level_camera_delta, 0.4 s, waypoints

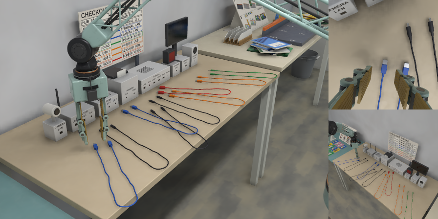R -264 704 1129, 0 100 0, 92 0 38, 53. Base. Camera 1567, 0 47 88, 100 1 0

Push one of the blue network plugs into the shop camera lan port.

R502537499500500500475 B500500500
